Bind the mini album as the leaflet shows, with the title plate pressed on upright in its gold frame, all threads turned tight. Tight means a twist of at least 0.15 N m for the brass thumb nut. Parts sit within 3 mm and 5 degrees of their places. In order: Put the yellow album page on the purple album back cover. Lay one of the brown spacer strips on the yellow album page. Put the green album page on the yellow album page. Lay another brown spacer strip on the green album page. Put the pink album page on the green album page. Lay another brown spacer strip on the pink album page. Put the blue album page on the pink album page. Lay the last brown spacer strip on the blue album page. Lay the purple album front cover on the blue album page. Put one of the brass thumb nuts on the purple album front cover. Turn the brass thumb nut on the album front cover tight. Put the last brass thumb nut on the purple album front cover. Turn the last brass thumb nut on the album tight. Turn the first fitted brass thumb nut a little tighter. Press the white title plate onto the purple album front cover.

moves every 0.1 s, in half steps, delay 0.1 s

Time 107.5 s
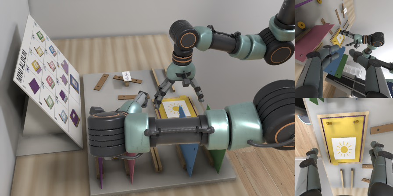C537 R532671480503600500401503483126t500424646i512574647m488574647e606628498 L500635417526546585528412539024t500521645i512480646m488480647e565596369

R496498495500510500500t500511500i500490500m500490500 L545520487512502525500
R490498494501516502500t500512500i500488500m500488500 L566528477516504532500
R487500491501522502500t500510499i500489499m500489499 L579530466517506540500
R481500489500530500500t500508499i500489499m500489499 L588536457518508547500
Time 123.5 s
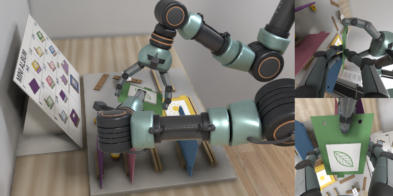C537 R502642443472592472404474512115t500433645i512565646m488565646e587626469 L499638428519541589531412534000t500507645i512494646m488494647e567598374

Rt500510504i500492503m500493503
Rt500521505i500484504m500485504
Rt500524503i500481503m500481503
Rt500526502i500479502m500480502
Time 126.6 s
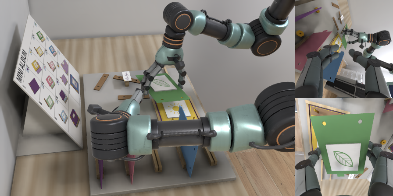C537 R518659481488599494409487460113t500434646i512564647m488564647e598625507 L498634420519541589532412534023t500521646i512480646m488480647e566597369

R559552485504534480500
R537550480503526488500
R516540488502512495500
R505526496
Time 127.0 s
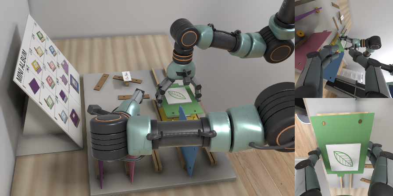C537 R532671480501600499402501482113t500434646i512564647m488564647e607628500 L497634419519541589531412534023t500521646i512480646m488480647e565597369

R502512499
hold
hold
hold
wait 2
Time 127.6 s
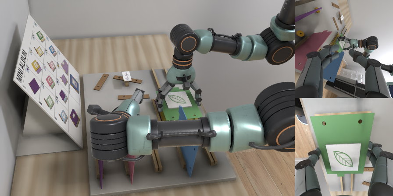C537 R532674479502600499402501482113t500434646i512564647m488564647e608628499 L497634419519541589531412534023t500521646i512480646m488480647e565597369

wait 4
R502500499503502501500
R503504501
R503506501
R502506499
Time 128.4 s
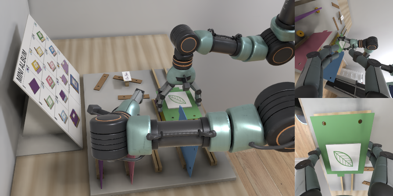C537 R532675480501600500401501483113t500434646i512564647m488564647e608628498 L497634419519541589531412534023t500521646i512480646m488480647e565597369

R502512499
R502518499
R502522499
R502520499
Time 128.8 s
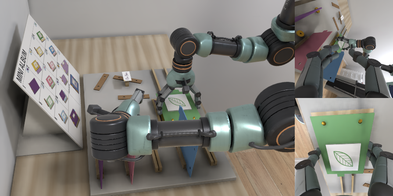C537 R532678480502600500401501483113t500434646i512564647m488564647e608629497 L497634420519541589531412534023t500521646i512480646m488480647e565597369

R504512500
hold
hold
hold
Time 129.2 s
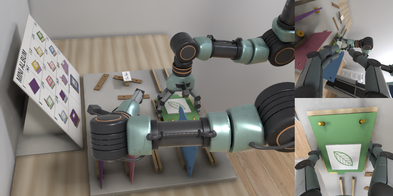C537 R532681480501600500401501483113t500434646i512563647m488564647e609629497 L498634419519541589531412534023t500521646i512480646m488480647e565597369

R502498499502500499500t500514502i500489502m500489502
Rt500501500i500499500m500499500
Rt500499500i500501500m500501500
Rt500498500i500503500m500503500
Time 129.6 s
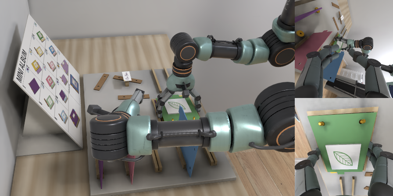C537 R532681480501600501401501483115t500432646i512564647m488565647e609629496 L497634419519541589531412534023t500521646i512480646m488480647e565597369

Rt500497501i500503501m500504501
Rt500494500i500507500m500507500
Rt500494500i500507500m500506500
Rm500505500
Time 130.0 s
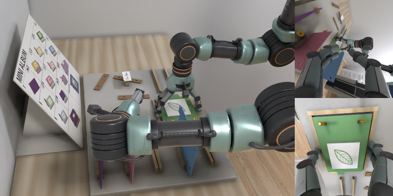C537 R532681480501600501401502483126t500427646i512570647m488571647e609629496 L497634419519541589531412534023t500521646i512480646m488480647e565597369

Rt500499500m500502500
hold
R502490499
R502472499
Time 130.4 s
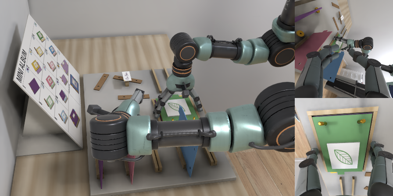C537 R532681480502600501401502483126t500425646i512574647m488574647e609629496 L497634419519541589531412534023t500521646i512480646m488480647e565597369

R502458499
R502452499
R502460499
R502480499
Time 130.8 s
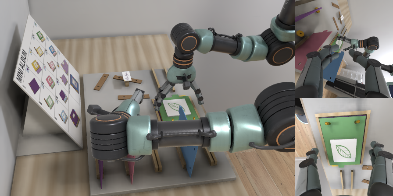C537 R532672480501600501401501483126t500425646i512574647m488574647e608628498 L497634419519541589531412534023t500521646i512480646m488480647e565597369

hold
hold
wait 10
R496500502500506500500t500507500i500493500m500493500 L504506489503502514500
R492500506500514500500t500512500i500488500m500488500 L506516475504504531500
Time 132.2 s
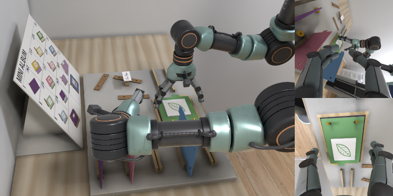C537 R532671480502600501401502483126t500425646i512574647m488574647e607628498 L497634419519541589531412534023t500521646i512480646m488480647e565597369

R486502513501524502500i500489500 L506526453507506550500
R480504519501534502500t500509499i500489499m500490499 L505530429509508565500
R474504524500544500500t500507499i500489499m500490499 L504534411509506569500
R467504527500550500500t500506500i500489500m500490500 L503540405505502571500
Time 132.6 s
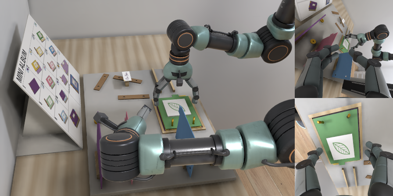C537 R529672482501600501400501500107t500437646i512561647m488561647e604628501 L498639410508542591562426528023t500521646i512480646m488480647e572605364

R465506528501554502500t500506500i500488500m500489500 L506548421500500569500
R467506529501556502500t500507500i500487496m500488498 L510554446495500567500
R469506528499554503500t500508500i500488493m500489495 L515564484488504566500
R469504528499554503500t500508500i500487486m500488489 L517568516484506563500
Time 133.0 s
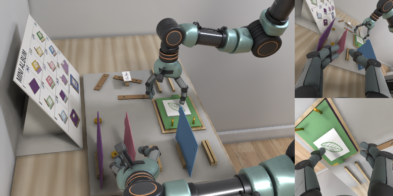C537 R521673488501600501408501540085t500445646i512546646m488548646e597625506 L498650393488540591590466527023t500521646i512480646m488480647e582613355

R469506528500554500500t500508499i500488488m500487486 L514556524485506552500
R467506529500554500500t500509495i500489491m500489489 L510540515488506539500
R467506527501554502500t500509491i500491496m500489493 L504518505494504521500
R467504527501554502500t500510488i500498499m500497498
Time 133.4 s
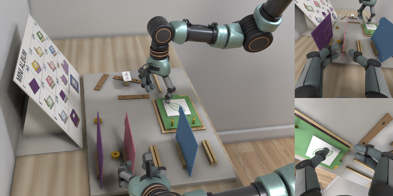C537 R514675495501600500432501573059t500455644i512530632m488531633e591623510 L500662396476542588597507524023t500521646i512480646m488480647e590619358

R467504527501554502500t500512488i500496499m500495499 L502498499
R469506528501552502500t500510492i500498500m500497500
R473504527501546502500t500508496
R476502523500538500500t500506499
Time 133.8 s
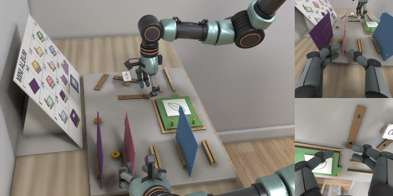C537 R506677501500600500467500594039t500469631i512525630m488526631e585621511 L500663396475541588597509523023t500521646i512480646m488480647e591619359

R483502515500528500500t500495503i500498499m500498499
R490500507501518502500t500502500i500499500m500499500
hold
hold
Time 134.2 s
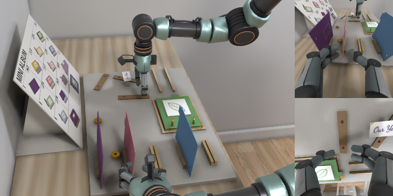C537 R502678505500600500488500599036t500471631i512524630m488523630e581619512 L500663396475541588597509523023t500521646i512480646m488480647e591619359

Rm500501500
hold
R502498499
hold
R502498499 L502498499
L500498500
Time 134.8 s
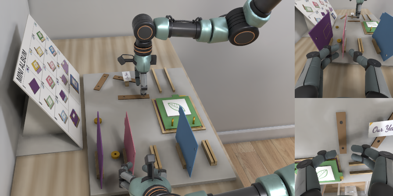C537 R502678505500600500489500599032t500475629i512524631m488524630e581619512 L500663396475541588597509523023t500521646i512480646m488480647e591619359

hold
L502498499
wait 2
R504512498
R503528496
